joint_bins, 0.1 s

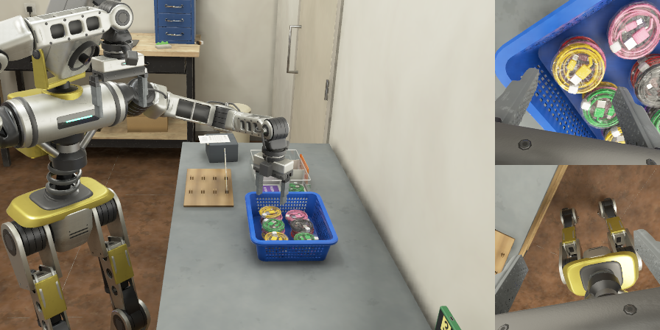R joints 140 11 -89 92 -40 97 -95, 278 22 419, 0 0 -100, 0 -100 0, 110. L joints 37 64 -28 95 -110 103 -68, 422 420 100, 0 0 -100, 100 8 0, 77. Torso joints 447. Base. Camera 1290 -627 805, -62 67 -41, 72 69 4

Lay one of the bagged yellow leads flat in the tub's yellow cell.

128 128 128 128 128 128 128 255 124 127 127 127 126 123 127 179 128 128 128 128
